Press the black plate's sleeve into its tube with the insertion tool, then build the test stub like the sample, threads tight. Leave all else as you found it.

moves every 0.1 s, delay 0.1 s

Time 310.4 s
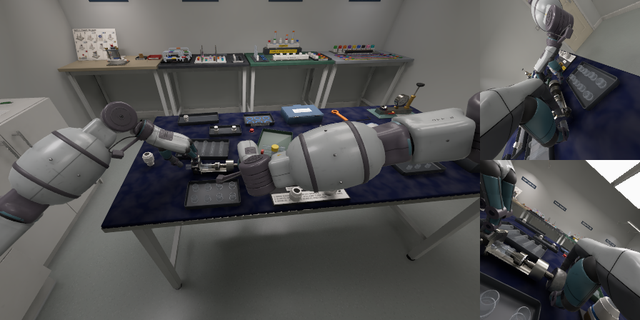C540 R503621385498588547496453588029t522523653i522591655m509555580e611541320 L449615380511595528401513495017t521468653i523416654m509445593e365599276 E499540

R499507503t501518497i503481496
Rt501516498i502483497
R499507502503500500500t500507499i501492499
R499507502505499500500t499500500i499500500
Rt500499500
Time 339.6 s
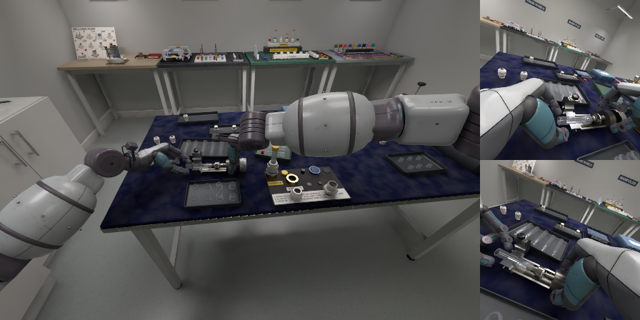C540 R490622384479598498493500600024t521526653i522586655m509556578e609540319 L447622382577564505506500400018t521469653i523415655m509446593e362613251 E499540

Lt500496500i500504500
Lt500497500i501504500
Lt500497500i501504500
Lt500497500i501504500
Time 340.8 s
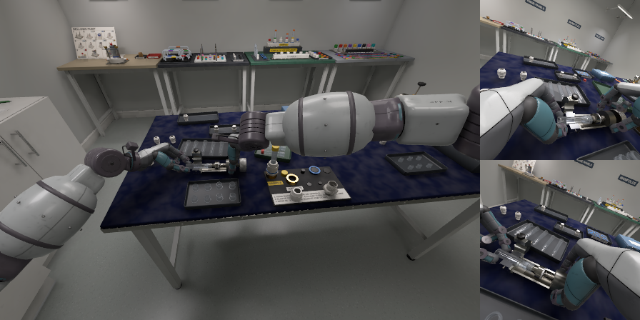C540 R490622384479598498493500600024t521526653i522586655m509556578e609540319 L447622382577564505506500400004t522460653i524425655m509446590e362613251 E499540

L498500500t501487496i502513496m500500496
L496499500m500500496
L495498499500500501500m500500496
L494497499500500503500m500500496
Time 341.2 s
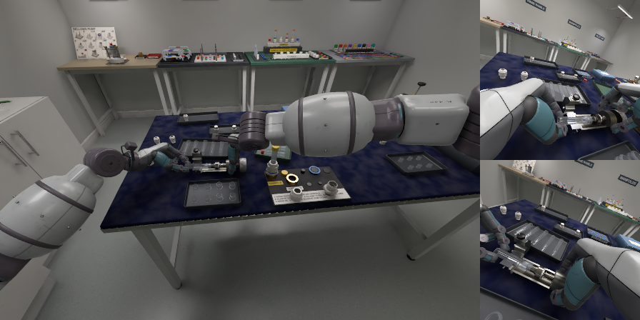C540 R490622384479598498493500600024t521526653i522586655m509556578e609540319 L446622382576564505506500400003t522459653i524426655m509446586e361613251 E499540

L493495500500500505500
L494494500500500506500m500500496
L495492499499500509500
L497489499499500512500
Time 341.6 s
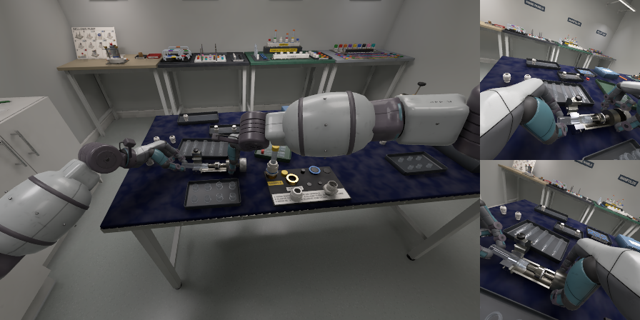C540 R490622384479598498493500600024t521526653i522586655m509556578e609539319 L443620382572569505507500400003t522459653i524426655m509446582e360610251 E499540

L499486500500500514500m500499498e495482515
L500486500500501515500
L501485500499501516500
L502486500499500515500
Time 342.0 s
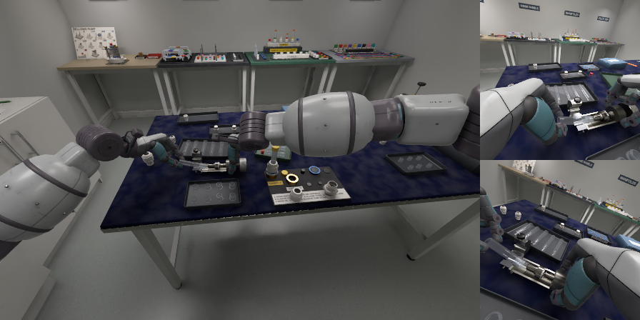C540 R490622384479598498493500600024t521526653i522586655m509556579e609540319 L442615382555584504506500400004t522459652i524426655m509445579e358604257 E499540

L501486500499500512500
L498488500499500508500
L496487500500500505500
L495486499
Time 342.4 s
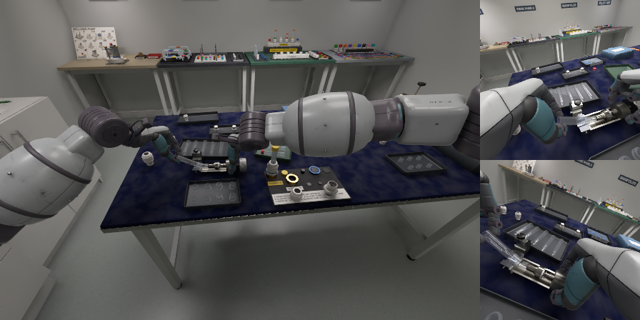C540 R490622384479598498493500600024t521526653i522586655m509556578e609540319 L441610382541591503507500400004t522459652i524426655m509445579e358599264 E499540

L495488499
hold
L499498500
hold
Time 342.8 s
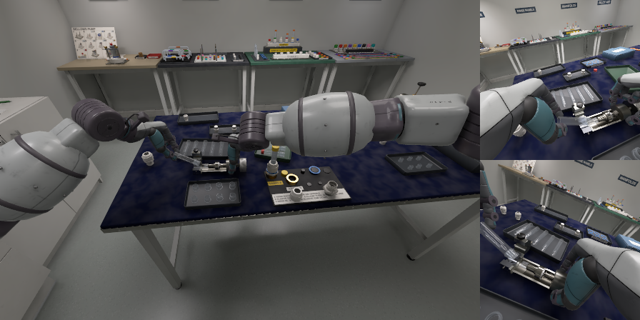C540 R490622384479598498493500600024t521526653i522586655m509556578e609540319 L439606382540592503507500400004t521459652i524426655m509445579e357596265 E499540

hold
Rt501518496i503483496
Rt499500500i500499500
Rt500499500i500501500
hold
R501499500t501500500i500500499
Rt500499500i500500499
Rt500496500i499504500m500500501
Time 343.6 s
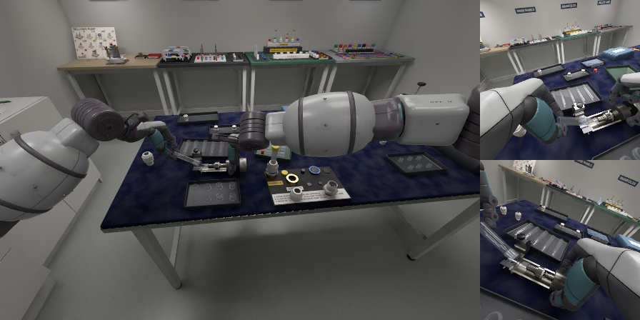C540 R490622384479598498493500600028t521524654i522588655m509556578e609539319 L439606382540592503507500400004t521459652i524426655m509445579e357596265 E499540

Rt500493499i499509500m500499507
Ri499510500m500498509
Rt500498500i499506500m500498509
Ri500501500m499500507
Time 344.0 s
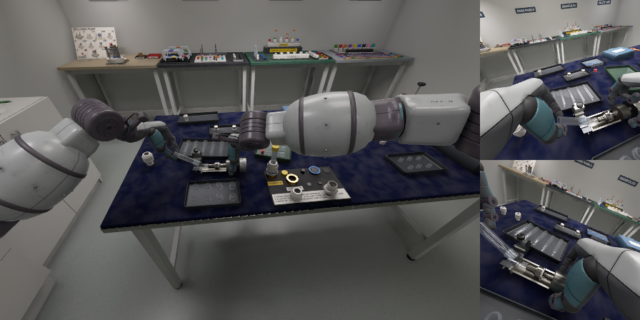C540 R490622384479598498493500600037t521517653i521596654m509554585e609539319 L439606382540592503507500400004t521459652i524426655m509445579e357596265 E499540

Rm499501505
R500494500
R500482500e501488499
R502466501e504480497 L500495500
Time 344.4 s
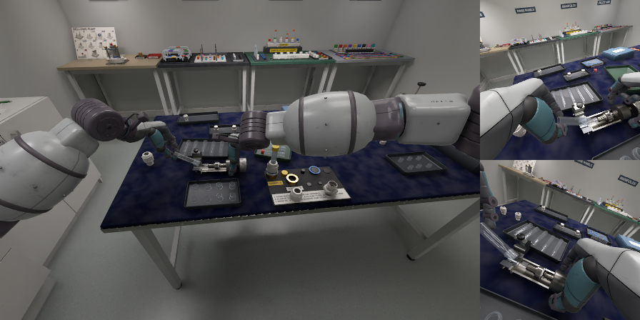C540 R490621384479598498493500600038t521518653i521598654m508554592e610539319 L439606382540592503507500400004t521459652i524426655m509445579e357596265 E499540

R507452502m500500501e509473493 L500486500
R515445505e514471489 L504473500500501500500
R524443508e518471485 L510461499500503502500e501493508
R534450510e524476481 L523458498501506505500e511484529
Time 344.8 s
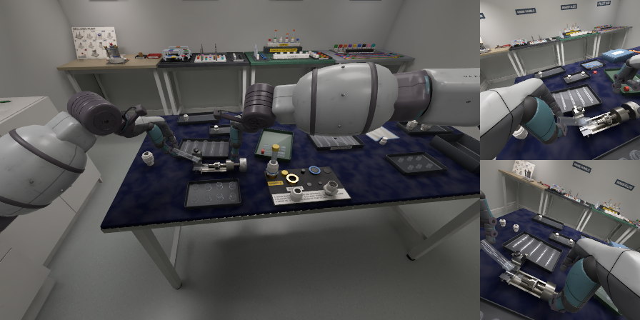C540 R493602386479598499493500600038t521518653i521598654m508554593e614529316 L440600382540591502506500400004t521459652i524426655m509445579e358594267 E499540

R542455511e528482477 L540461498502511509500e519481541
R550468510499499501500e533491474 L552466498502515512500e527482547
R557478509e537496470 L557469498503516513500
R562491506500499501500e538504468 L558472496503516513500
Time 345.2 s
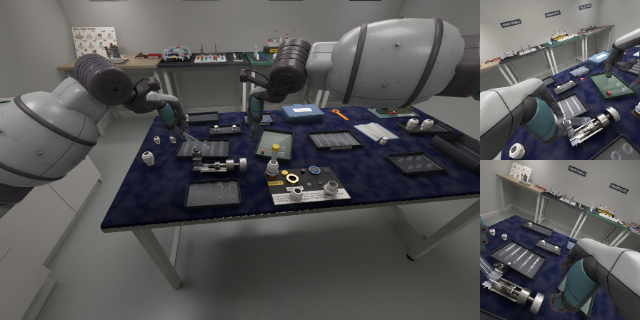C540 R511582390479598498492500600038t521518653i521598654m508554593e626520307 L455583381530596500491503400004t521459652i524426655m509445579e366587283 E499540

R563496504500499501500e538508466 L558473495504516513500
R563501504500499501500e534509467 L559476495505516512500
R563501505500499501500 L560478495505516511500
R563502504499499501500 L561482494506516511500
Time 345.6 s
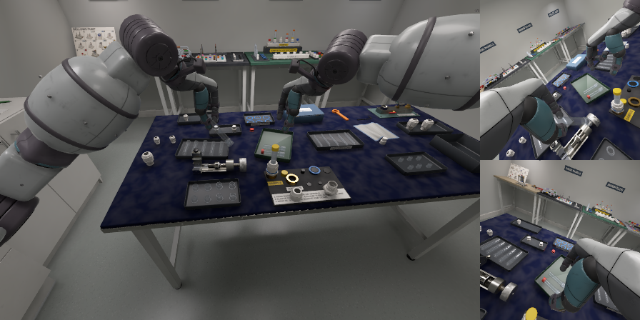C540 R538580393478597498491500600038t521518653i521598654m508554593e642523293 L479572380510599501467504406004t521459652i524426655m509445579e382578302 E499540

R563501504500499501500e525511469 L562485494507516510500t503488497
R563500504500499501500e522508470 L562488493508516510500
R563501504500498501500e518508474 L562490493508516510500
R563500504e516509476 L562492493509516509500
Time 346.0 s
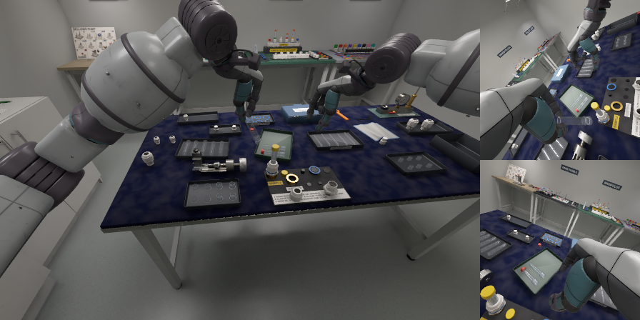C540 R562581395477597497489500599038t521518653i521598654m508554593e653528279 L503566378496600508447505416004t522459653i524426655m509445579e402569316 E499540

R563500504500499500500e514509478 L562495493509516508500
R562501504500499501500e511507481 L562500493510516507500
R561502504500499501500e509506484 L562503493511517507500
R553501504e507505488 L561507493512517506500
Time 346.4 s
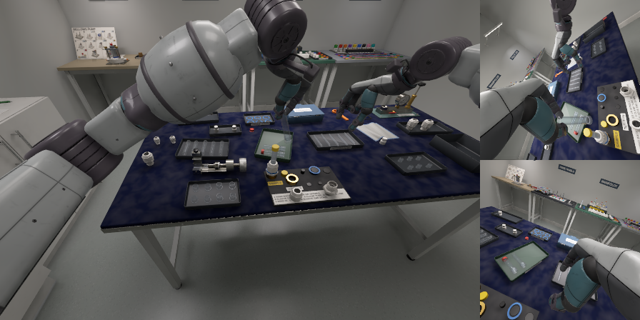C540 R590581397475597496487500599038t521518653i521598654m508554593e660532269 L529563376486596523427506432004t523459653i524426655m509445578e421562324 E499540

R540501503500499500500e504503493 L560510494512517505500
R526500502 L559514494512517505500
R514500501 L558517494513517504500e534501502
R505500500 L554524495512516503500e530505500
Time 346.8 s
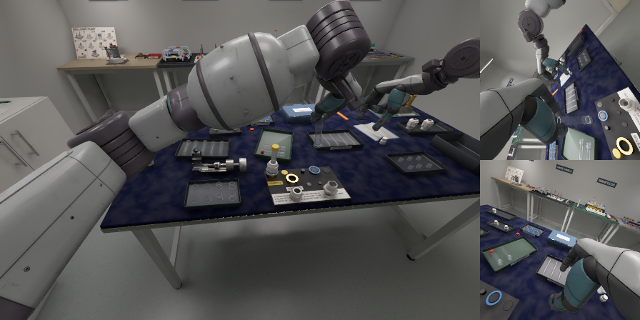C540 R611581399474596496485500599038t521518653i521598654m508554593e662533265 L560566374484588546410507456004t523459653i524426655m509445578e439560327 E499540

R501500500 L548534495511514503500
L535543497508511502500
L519547498504506500500
L507543500
